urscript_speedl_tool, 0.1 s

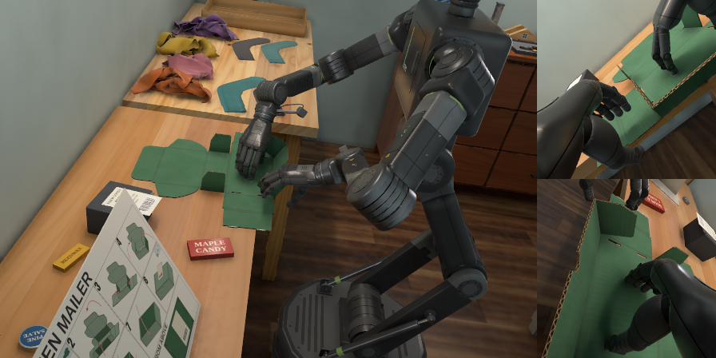R 66 763 1269, -1 100 1, -31 0 -95, 85, tips 15 -3 124, 21 96 125, 4 98 125, -13 97 122, -27 96 107. L 128 740 1097, -33 94 7, 92 34 -20, 54, tips 15 -12 124, 21 -81 125, 4 -82 125, -12 -82 122, -28 -84 110. Base. Camera 1580, 7 53 84, 99 -13 0

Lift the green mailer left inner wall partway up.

speedl(in_tool([-0.005, -0.003, 0.003, 0.00, 0.00, 0.00]), a=5) # right
rq_move(20) # right
set_thumb([0.000, 0.000, 0.000]) # right
set_index([0.000, 0.000, 0.000]) # right
set_middle([0.003, -0.010, 0.001]) # right
set_ring([0.000, 0.000, 0.000]) # right
set_little([0.000, 0.000, 0.000]) # right
speedl(in_tool([-0.200, 0.036, -0.017, 0.53, -0.07, -0.16]), a=5) # left
rq_move(113) # left
set_thumb([0.000, 0.000, 0.000]) # left
set_index([0.000, 0.000, 0.000]) # left
set_middle([0.000, 0.000, 0.000]) # left
set_ring([0.000, 0.000, 0.000]) # left
set_little([0.000, 0.000, 0.000]) # left
set_base([0.000, 0.000, 0.00])
